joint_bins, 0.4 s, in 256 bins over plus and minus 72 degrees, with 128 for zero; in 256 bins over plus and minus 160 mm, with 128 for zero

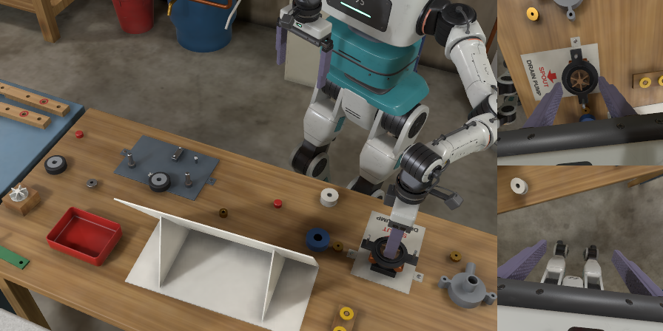R joints 113 12 -86 96 -67 96 -94, 373 7 1093, 0 0 -100, 0 -100 0, 128. L joints 78 51 -61 62 74 -104 -61, 550 453 962, 0 0 -100, 93 37 0, 70. Torso joints 366. Base. Camera 1294 717 2002, -48 -47 -74, -70 71 1

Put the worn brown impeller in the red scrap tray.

128 128 128 128 128 128 128 255 123 129 128 129 128 132 128 116 128 128 128 128
